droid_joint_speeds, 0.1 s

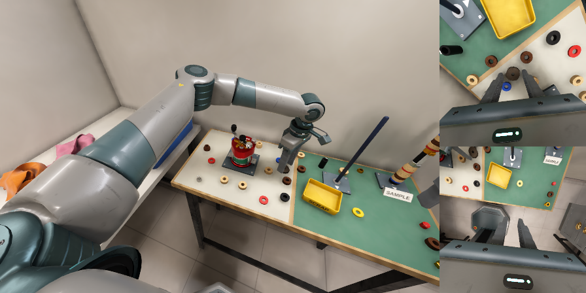R joints 120 52 -91 126 -61 98 71, 435 -247 1047, 0 0 -100, 8 -100 0, 29. L joints 95 12 -103 82 96 -79 -46, 646 -4 806, 0 0 -100, -91 42 0, 53. Torso joints 587. Base. Camera 130 35 1318, 66 33 -68, 44 -90 0

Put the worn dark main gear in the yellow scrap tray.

[0.08, -0.02, 0.04, -0.09, 0.10, 0.08, -0.03, 0.78, 0.13, -0.02, -0.12, 0.00, 0.14, 0.07, -0.02, 0.58, -0.053, 0.000, 0.000, 0.00]
